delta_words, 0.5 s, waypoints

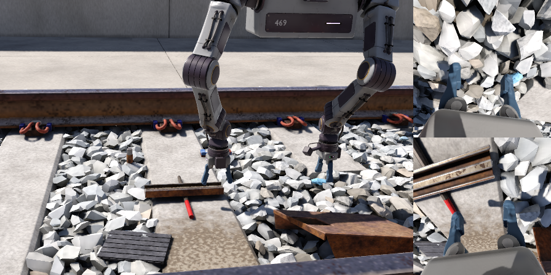R 57 650 1397, 0 100 1, 98 0 19, 72. L 426 645 1467, 0 100 -1, -21 1 98, 72. Base. Camera 737, 1 34 94, 100 -3 0

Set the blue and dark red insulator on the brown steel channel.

R left 4 up 1 away 5 tipaway 0 L left 4 away 4 tipaway 0 B415444501
